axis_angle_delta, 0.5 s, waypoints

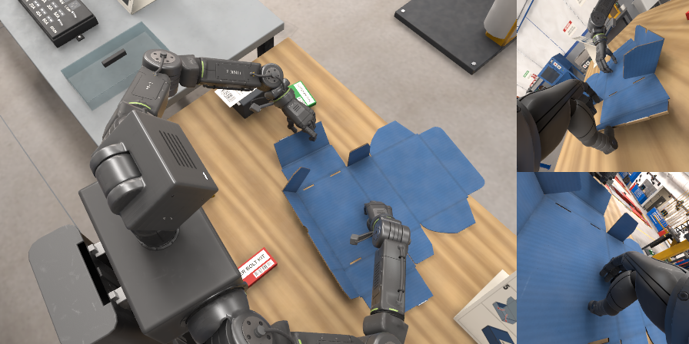R 523 -53 814, 1 0 -100, 52 85 1, 45, tips 11 9 104, 18 69 105, 3 65 105, -10 68 102, -23 70 92. L 502 244 864, 8 -27 -96, -29 91 -28, 30, tips 13 -10 91, 13 -69 91, 5 -37 62, -8 -34 56, -18 -33 50. Base. Camera 84 -303 2034, 19 40 -90, 86 -51 -4

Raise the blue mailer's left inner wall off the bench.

right position: -0.2 -0.1 -1.4; rotation: 0.68 0.73 -0.03 0.4; gripper: 3.0; thumb: 0.2 0.6 0.0; index: 0.0 0.1 0.1; middle: 0.0 0.2 0.1; ring: 0.0 0.0 0.0
left position: 0.0 -1.4 0.4; rotation: -0.94 0.32 0.08 0.7; gripper: 2.8; thumb: 0.3 -0.2 -0.1; index: 0.0 0.0 0.0; middle: 0.0 0.0 0.0; little: 0.0 0.0 0.0
base: 0.0 0.0 0.0
